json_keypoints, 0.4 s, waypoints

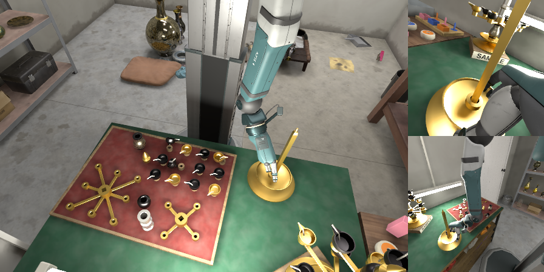R 373 350 47, -7 38 -92, 94 33 7, 48, tips 15 4 124, 15 91 125, 6 45 63. Base. Camera 844 251 700, -61 -19 -77, -33 94 3
{"arm": {"points": [381.6, 304.3, 157.2, 341.3, 338.8, 44.2, 405.6, 361.2, 48.8], "thumb": [15.1, 4.4, 124.4], "index": [15.5, 90.6, 125.4], "middle": [6.2, 44.7, 62.6]}, "base": [0.0, 0.0, 0.000]}

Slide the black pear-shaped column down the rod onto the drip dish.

{"arm": {"points": [382.1, 304.1, 157.9, 338.0, 337.5, 44.7, 410.1, 362.5, 49.9], "thumb": [15.2, -1.9, 124.4], "index": [15.4, 95.0, 125.5], "middle": [6.2, 44.1, 71.0]}}
